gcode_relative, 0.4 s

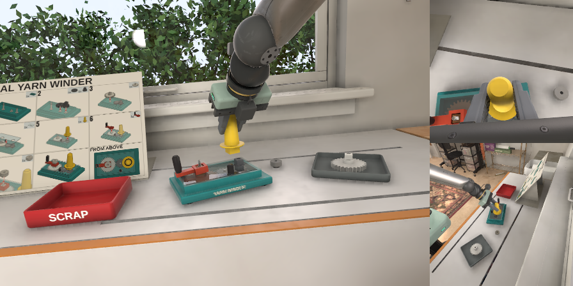R 499 356 123, 66 20 -72, 29 -96 0, 29. Camera -106 393 242, 97 0 -24, -2 -100 -9

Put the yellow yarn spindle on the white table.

G91 G1 X65.8 Y56.2 Z-7.4 A0.2 B-0.4 C5.9 S0.0
